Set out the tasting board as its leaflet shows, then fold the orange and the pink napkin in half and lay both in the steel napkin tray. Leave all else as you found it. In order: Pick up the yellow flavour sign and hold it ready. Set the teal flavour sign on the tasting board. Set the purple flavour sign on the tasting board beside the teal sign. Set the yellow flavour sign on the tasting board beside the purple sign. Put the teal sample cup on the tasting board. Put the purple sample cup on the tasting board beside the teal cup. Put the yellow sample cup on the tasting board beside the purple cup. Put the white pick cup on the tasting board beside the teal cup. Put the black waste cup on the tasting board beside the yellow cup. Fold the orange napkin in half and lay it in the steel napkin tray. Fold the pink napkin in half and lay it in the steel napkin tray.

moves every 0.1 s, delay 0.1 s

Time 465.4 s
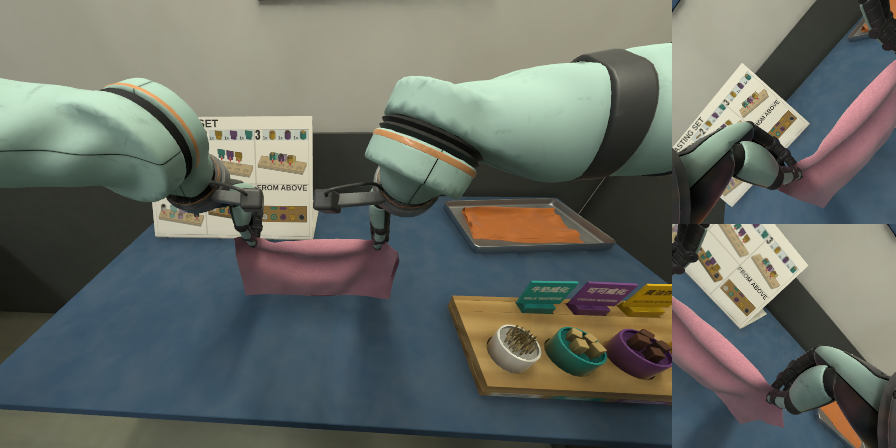C538 R513564320500600500505500600000t516531605i518543603m504541601e583509272 L465564322500600500495500400000t516470605i518457604m504459601e398508264

B518484486
B527475478
B534468472
B540463468
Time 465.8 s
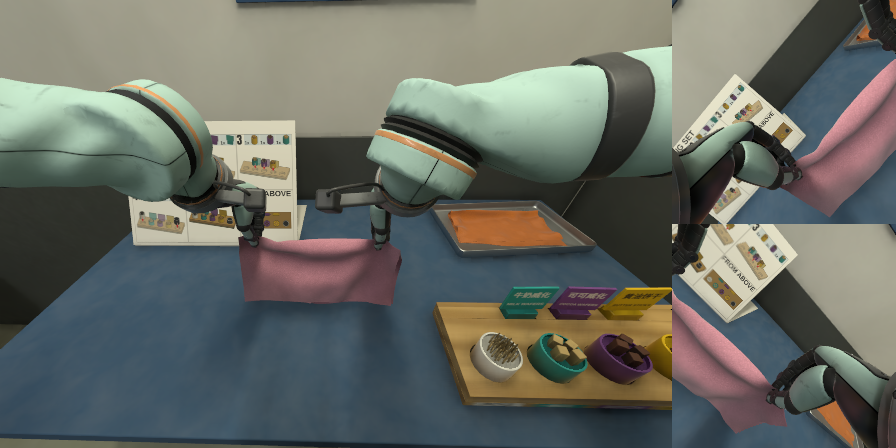C538 R514564321500600500505500600000t516531605i518543603m504541601e584509273 L466564323500600500495500400000t516470605i518457604m504459601e400508265

B542460466
B542460466
B539463468
B534468472
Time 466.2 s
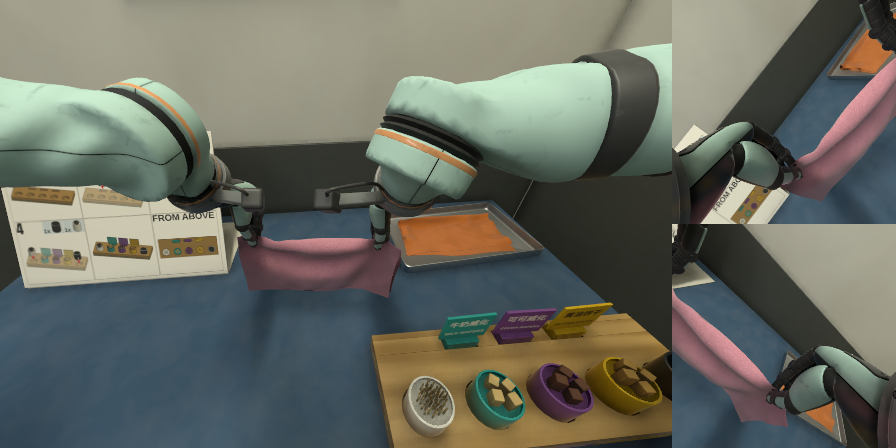C538 R513564320500600500505500600000t516531605i518543603m504541601e585508272 L465564322500600500495500400000t516470605i518457604m504459601e400508267

B526476478
L498498497 B517484486
hold
hold
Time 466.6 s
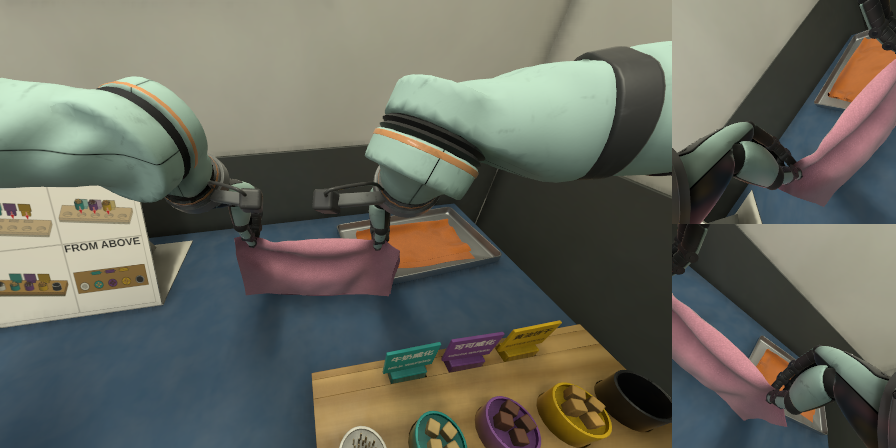C538 R513564319500600500505500600000t516531605i518543603m504541601e581508270 L465564321499600500495500400000t516470605i518457604m504459601e396507262

hold
hold
hold
hold
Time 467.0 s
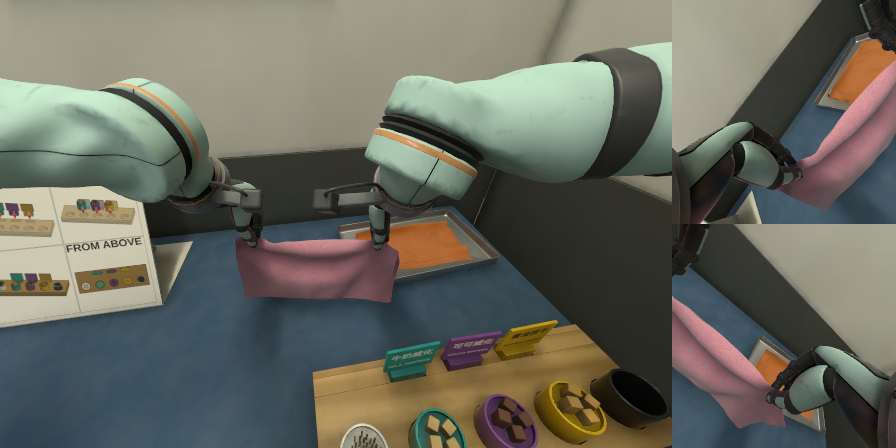C538 R513564320501600500505500600000t516531605i518543603m504541601e583509272 L465564322500600500495500400000t516470605i518457604m504459601e399508265

hold
hold
hold
hold
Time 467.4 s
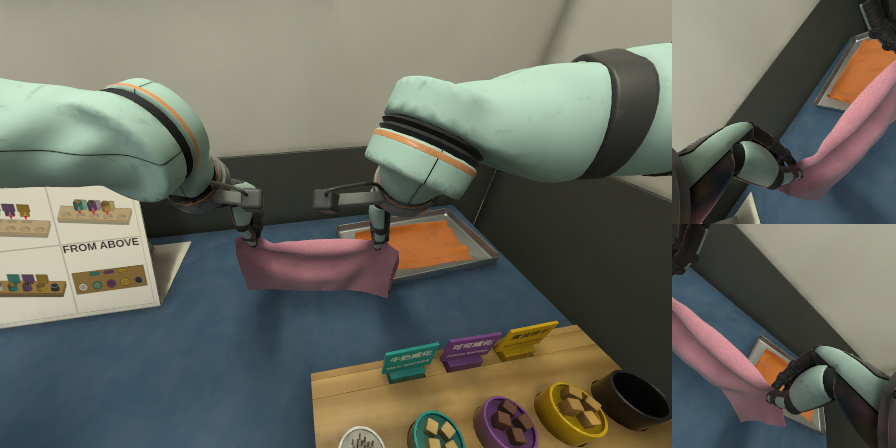C538 R513564320500600500505500600000t516531605i518543603m504541601e583509272 L465564322500600500495500400000t516470605i518457604m504459601e398508264

hold
hold
hold
hold
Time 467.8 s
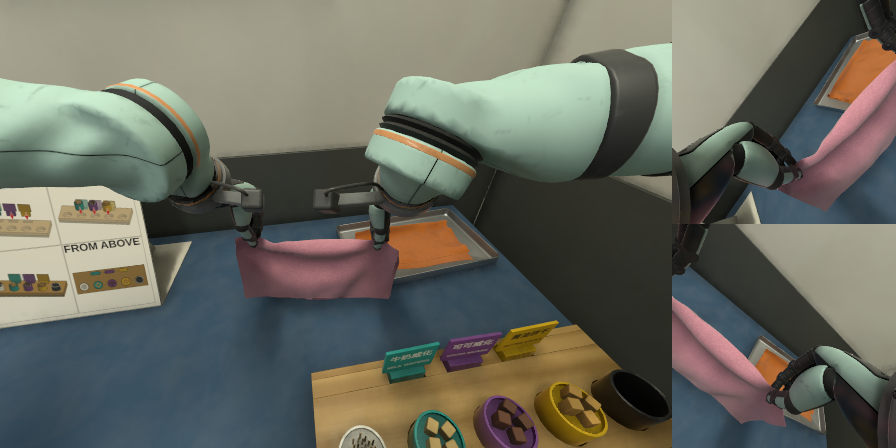C538 R513564320500600500505500600000t516531605i518543603m504541601e583509272 L465564322500600500495500400000t516470605i518457604m504459601e398508264

hold
hold
hold
hold
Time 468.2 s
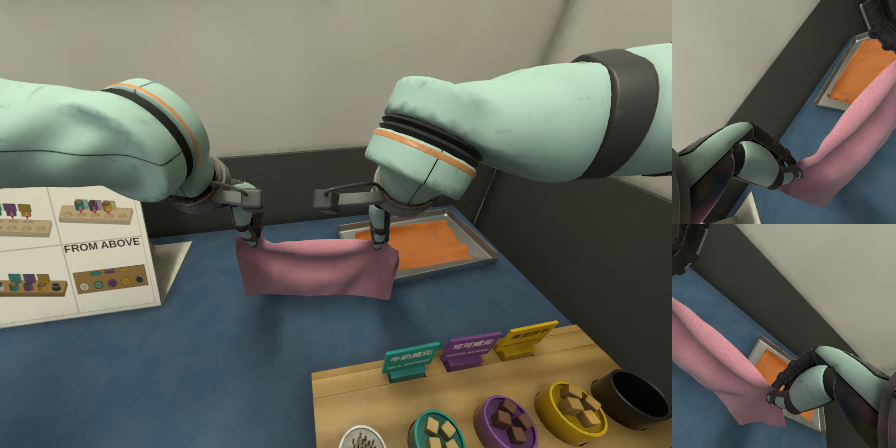C538 R513564320500600500505500600000t516531605i518543603m504541601e583509272 L465564322500600500495500400000t516470605i518457604m504459601e398508264

hold
hold
hold
hold
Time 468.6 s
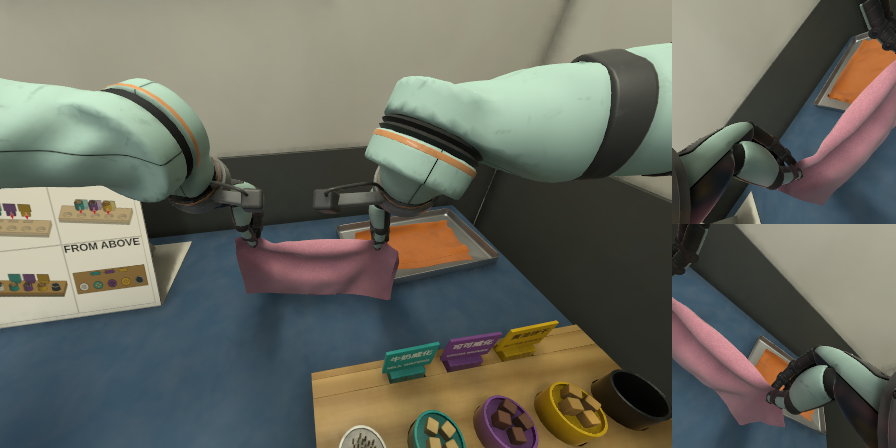C538 R513564320500600500505500600000t516531605i518543603m504541601e583509272 L465564322500600500495500400000t516470605i518457604m504459601e398508264

hold
hold
hold
hold
hold
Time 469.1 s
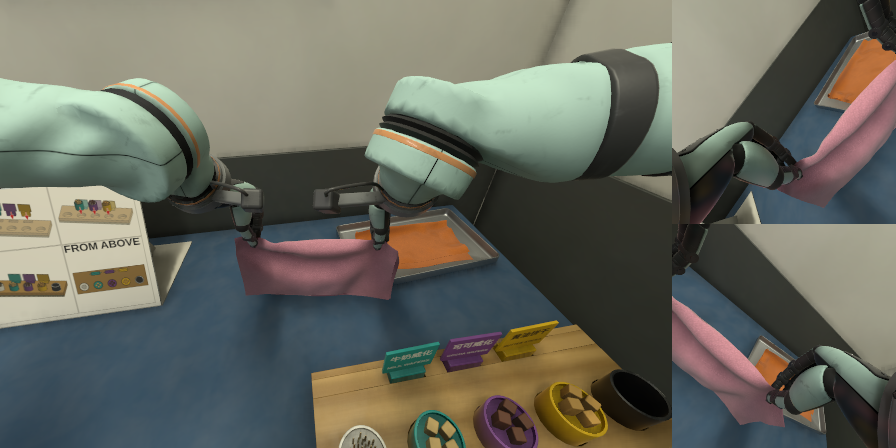C538 R513564320500600500505500600000t516531605i518543603m504541601e583509272 L465564322500600500495500400000t516470605i518457604m504459601e398508264

hold
R507494502501499500500 L507494500501499500500
R515490506 L515489502
R526489510502498500500 L526489504502498500500
R534491514504497500500 L534491506504497500500
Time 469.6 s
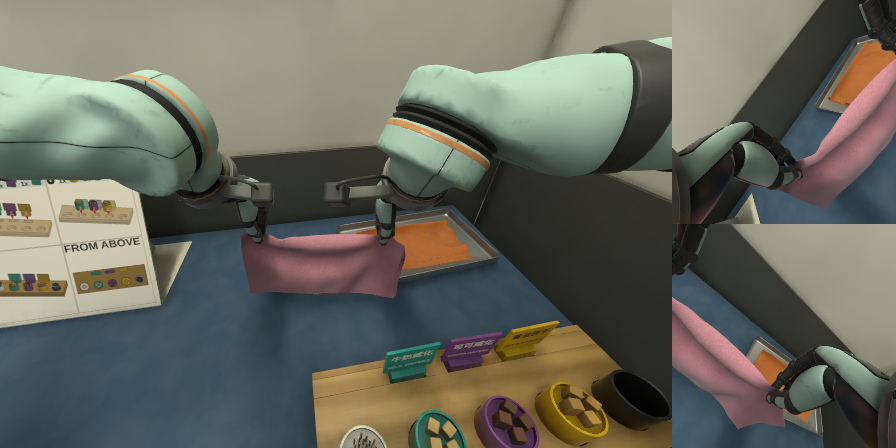C538 R520561323500600502503498600000t516531605i518543603m504541601e588509270 L472561324500600501497501400000t516470605i518457604m504459601e404505267

R538494516504496500500 L538493507505497501500
R539495517504496500500 L539494508504496500500
R539495517504497500500 L539495508504496500500
R538496517504497500500 L539496507505497500500
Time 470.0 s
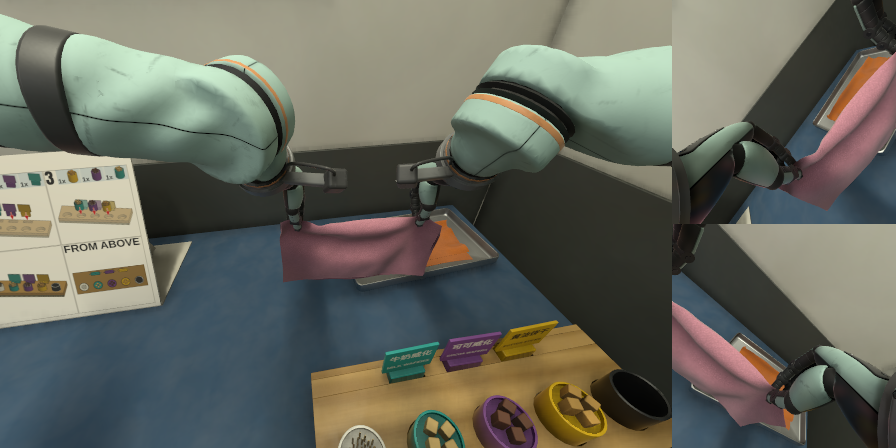C538 R536559331500600508498492600000t516531605i518543603m504541601e600514264 L488559328499600507503507400000t516470605i518457604m504459601e421501273

R538497517504496500500 L539498507505497499500
R537498517505496500500 L538498508504496499500
R537499517505497500500 L538499508504496500500
R537500517504497500500 L538500508505497500500
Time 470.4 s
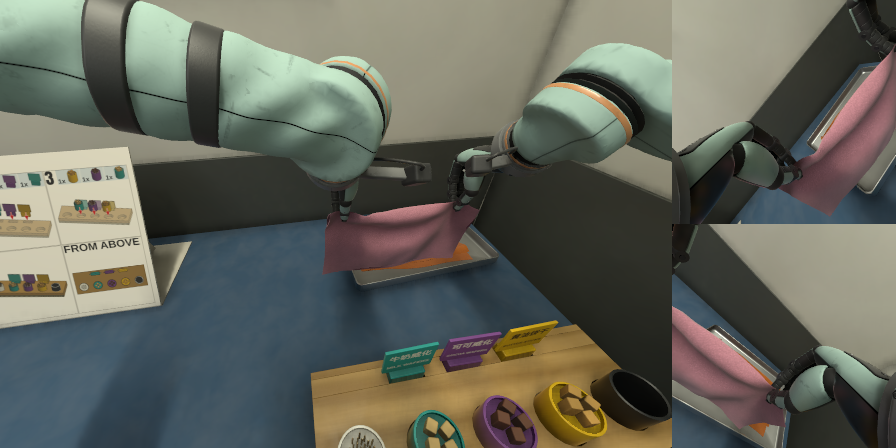C538 R553559340499599514492486599000t516531605i518543603m504541601e610519258 L506559333498599513509513401000t516470605i518457604m504459601e440500276

R535501516504497500500 L536501508505497500500
R531502514504497500500 L533502507504497499500
R524503511503497500500 L526504505503498499500
R517506508502498500500 L518507503503499500500
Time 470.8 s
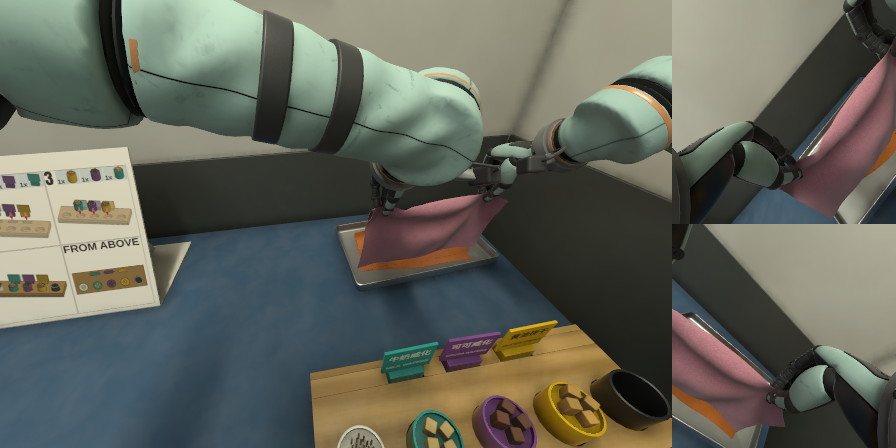C538 R566560347497598518488481597000t516531605i518543603m504541601e614524255 L520560336497598518513518402000t516470605i518457604m504459601e456504277

R508515504 L508516502e515509502
R501523502 L500524502501500499500e508511506
R497525506 L496525506
R495524511 L495524512
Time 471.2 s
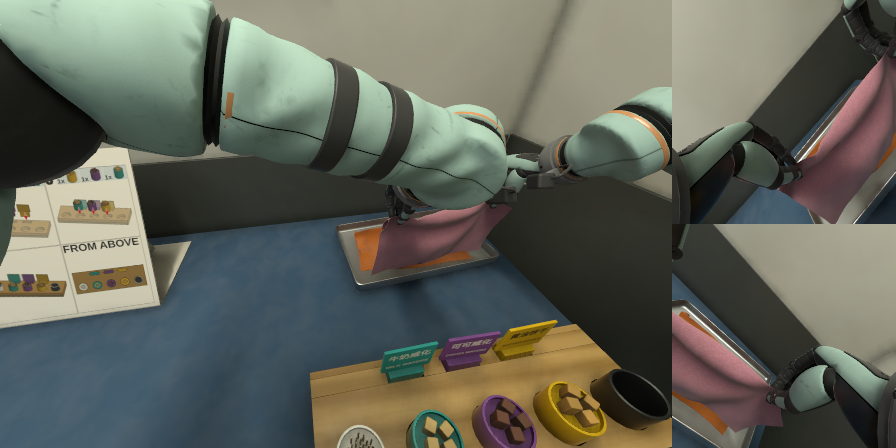C538 R569570350497598519486480597000t516531605i518543603m504541601e615528256 L523570338497598520514520403000t516470605i518457604m504459601e460508279

R495522516e490507518 L495522516
R495520519 L494520519
R494518519501500500500 L494519520
R493518519 L494518519
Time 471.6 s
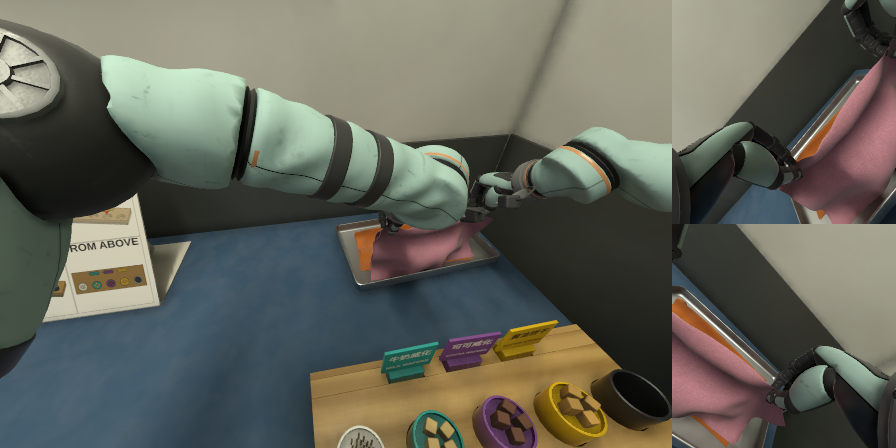C538 R567580358497598519486481597000t516531605i518543603m504541601e611531264 L521580347497598519513520403000t516470605i518457604m504459601e461516284

R494519520 L494518519
R494519520 L494519520
R494518520 L494519520
R494518520 L493518520
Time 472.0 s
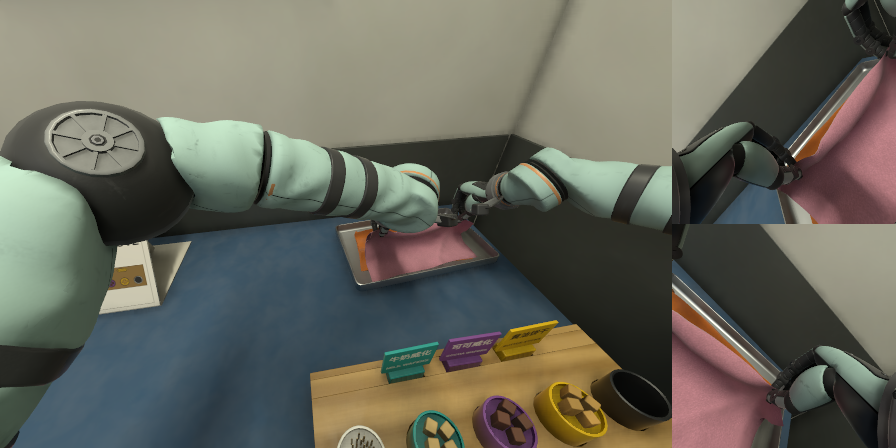C538 R565589368497598519486481597000t516531605i518543603m504541601e605537272 L519589356497598519513519403000t516470605i518457604m504459601e461525288

R494518520 L493518520
R493517519 L494518519
R494514518 L494515518
R495510515 L495510515
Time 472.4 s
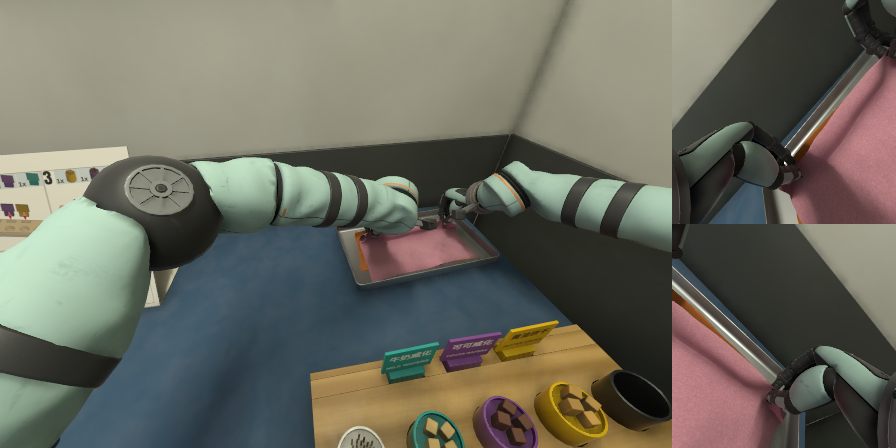C538 R563597376497598519486481597000t516531605i518543604m504541601e597543279 L516597364497598519514519403000t516470605i518457604m504459601e463535291

R496504508 L497505507
hold
hold
hold
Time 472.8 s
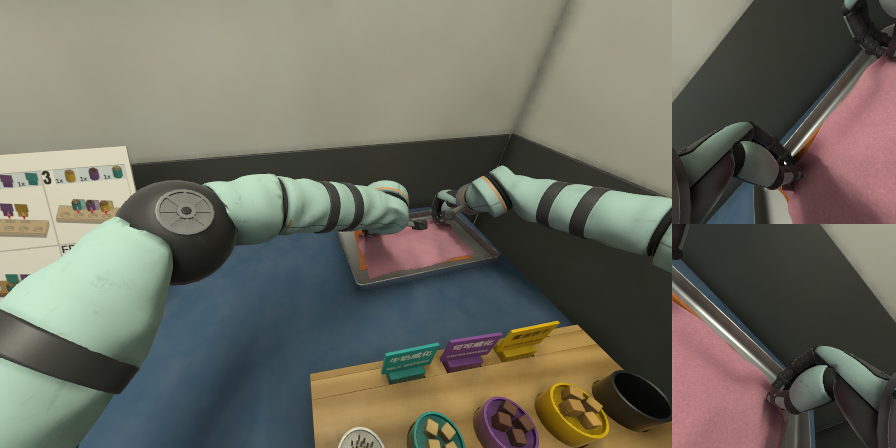C538 R562599379497598520486480597000t516531605i518543604m504541601e595545281 L516599368497598520513520403000t516470605i518457604m504459601e463537292

hold
hold
L498498499
hold
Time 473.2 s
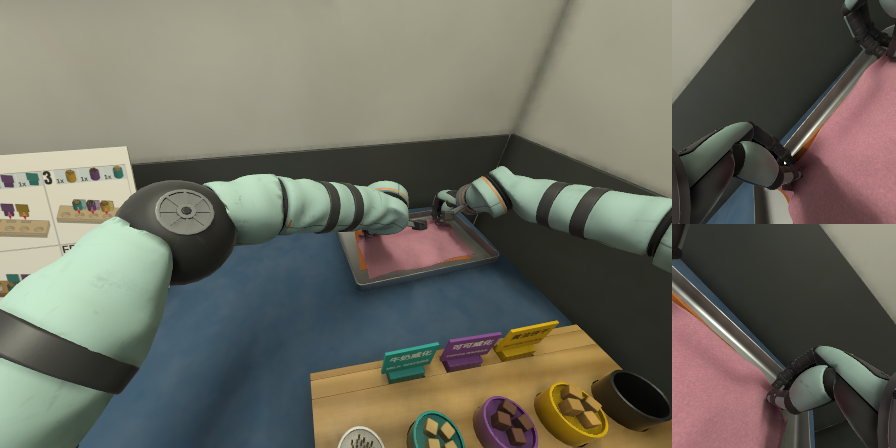C538 R562599379497598520486480597000t516531605i518543604m504541601e595545281 L516599368497598520513520403000t516470605i518457604m504459601e463537292

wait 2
Rt496494499i500512502m500514505 Lt496505499i500489502m499486505
Rt496487499i499520501m500522505 Lt495512499i500481502m499479505
Rt496480499i499524501m500519503 Lt495519499i500475501m500480503
Rt499487500i500513500m500512500 Lt498513500i500486500m500487500
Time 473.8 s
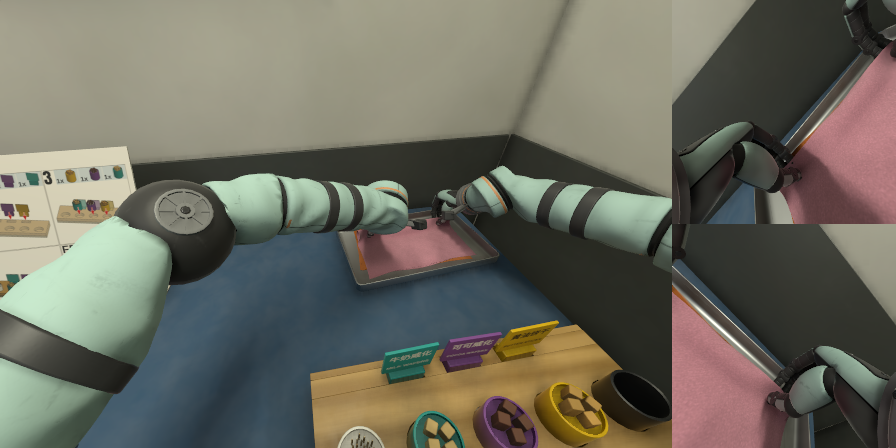C538 R562599379497598520486480597019t513524604i518556605m503556605e595545281 L515599368497598520513520403019t513476604i518444606m503444606e463537292

Ri500504500m500505500 Lt500506500i500496500
Rt501499500 Lt501501500m500498500
Ri500498500
hold
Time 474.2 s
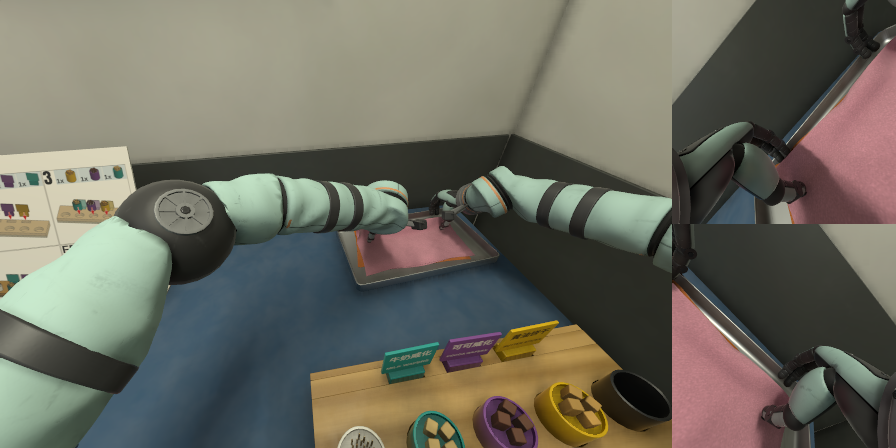C538 R562599379497598520486480597037t512514604i518564605m503564605e595545281 L516599368497598520513520403036t512485604i518436606m503436605e463537292

R499492498t500501501 L498492499
R499481498 L498481499e502494498
R499475498 L499474497
R498473497 L498473496
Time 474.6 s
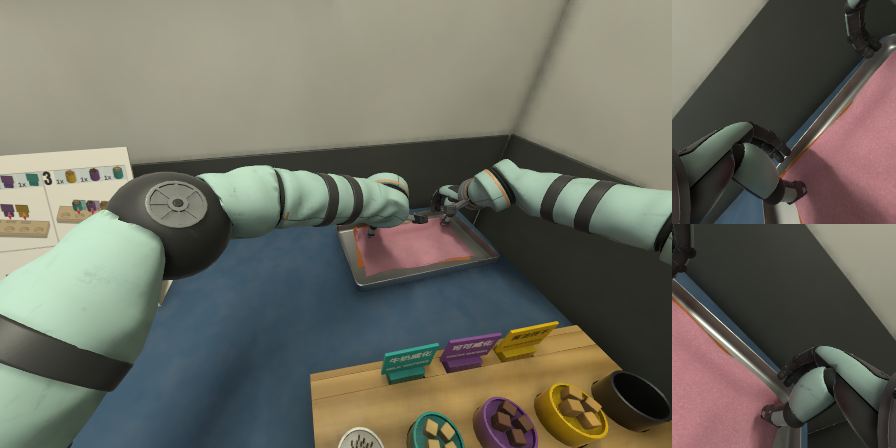C538 R562592380497598520486480597036t513515605i518564605m503564605e595542280 L515592368497598520513520403036t512485604i518436606m503436605e462534291

R497474491 L494475490
R495473483 L489473481
R493470473 L484470471
R491468466 L481468465e477464489
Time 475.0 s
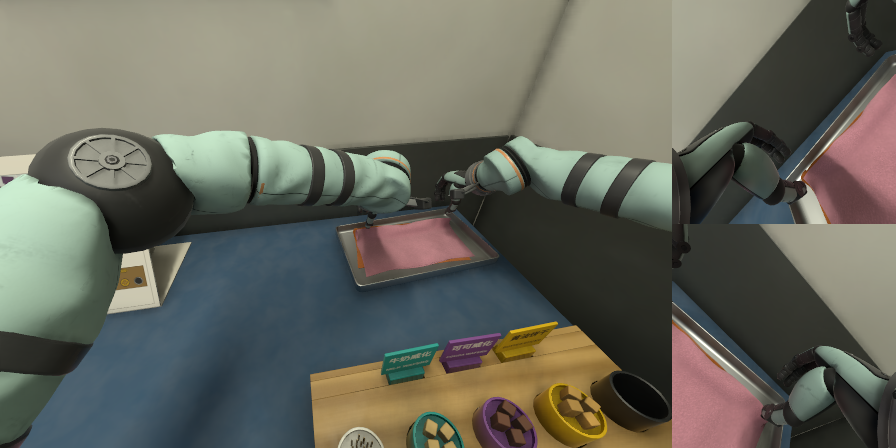C538 R560580371497598520487479597035t513515605i518564605m503564605e599534275 L511580358497598520513521403036t512485604i518436606m503436605e455522288

R490469464 L481469464
R491471466 L481472465
R492476472 L484477471
R493482479 L487483479
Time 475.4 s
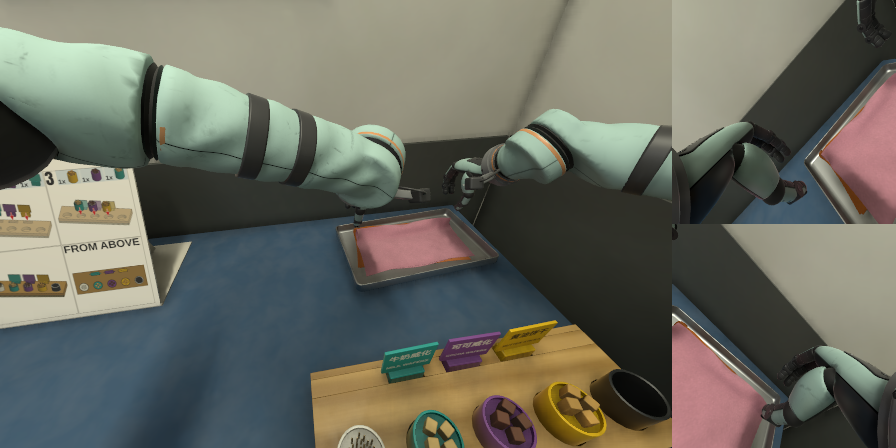C538 R557570359497598521487479597035t513515605i518564605m503564605e606526267 L504570346498598521513521403036t512485604i518436606m503436605e444507282

R495488487 L492489486
R498495494
L499498498
L499499499
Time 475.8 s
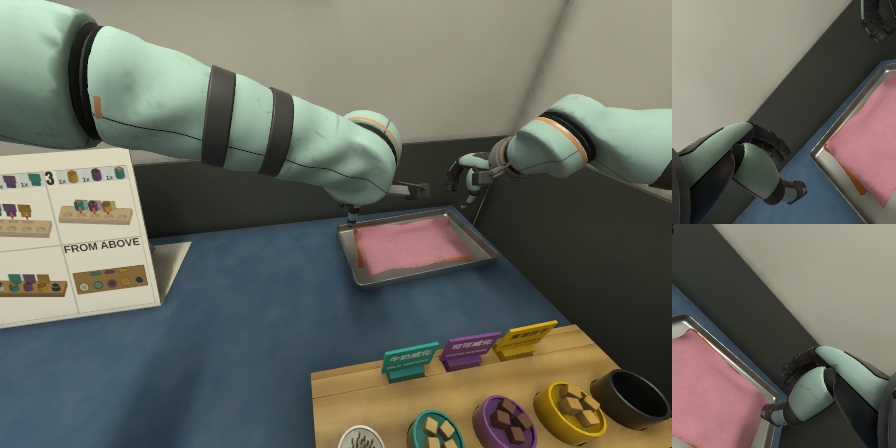C538 R557567356497598520486480597035t513515605i518564605m503564605e607525265 L503567343497598520513520403036t512485604i518436606m503436605e442505280

hold
hold
hold
R498497498
hold
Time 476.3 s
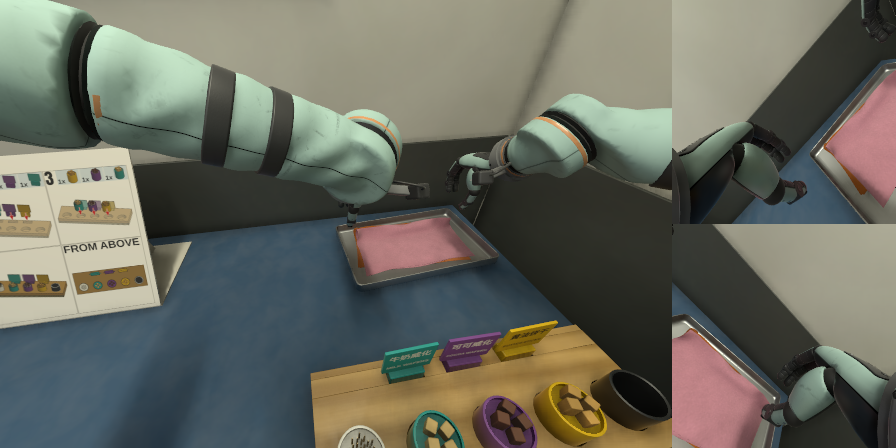C538 R556567355497598520486480597035t513515605i518564605m503564605e607525265 L502567343497598520513520403036t512485604i518436606m503436605e442505280

hold
hold
hold
hold
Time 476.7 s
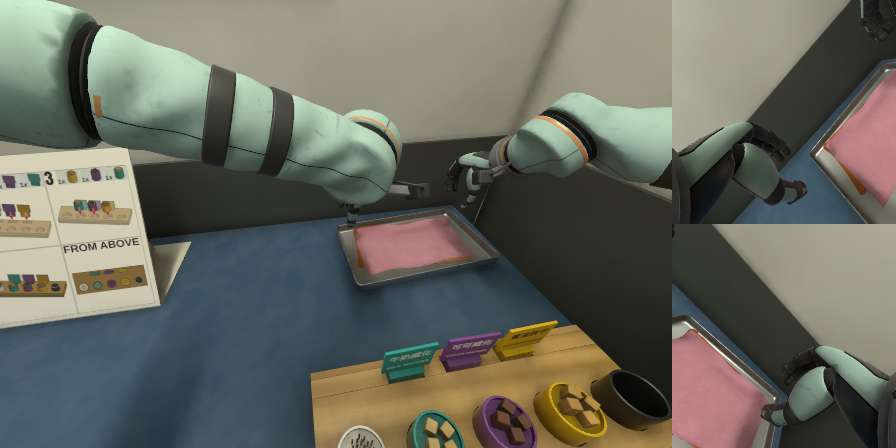C538 R556567355497598520486480597035t513515605i518564605m503564605e607525265 L502567343497598520513520403036t512485604i518436606m503436605e442505280

hold
hold
hold
hold
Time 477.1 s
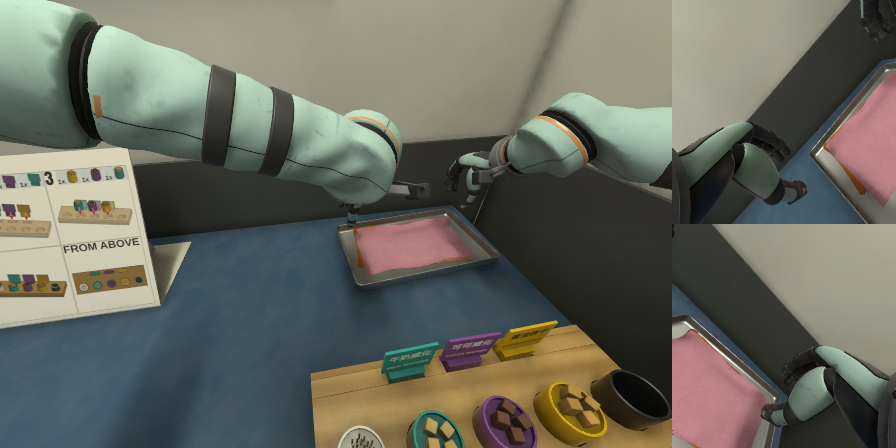C538 R556567355497598520486480597035t513515605i518564605m503564605e607525265 L502567343497598520513520403036t512485604i518436606m503436605e442505280

done
